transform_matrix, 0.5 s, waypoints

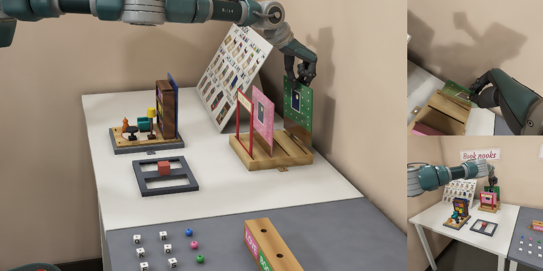R 744 -442 997, 2 0 -100, 96 -27 2, 0, tips 15 40 125, 25 53 126, 7 54 125, -10 40 61, -21 39 55. Base. Camera -204 -1527 1462, 47 78 -40, 86 -51 1
matrix: 0.270 0.963 0.016 0.744 0.963 -0.270 -0.001 -0.442 0.003 0.016 -1.000 0.997; gripper: 0.000; thumb: 0.015 0.040 0.125; index: 0.025 0.053 0.126; middle: 0.007 0.054 0.125; ring: -0.010 0.040 0.061; little: -0.021 0.039 0.055
base: 0.000 0.000 0.000

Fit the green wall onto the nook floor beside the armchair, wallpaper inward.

matrix: -0.015 1.000 -0.021 0.730 1.000 0.015 -0.019 -0.387 -0.019 -0.021 -1.000 1.087; thumb: 0.017 0.058 0.118; index: 0.022 0.044 0.122; middle: 0.006 0.048 0.122; ring: -0.010 0.040 0.059; little: -0.021 0.040 0.052
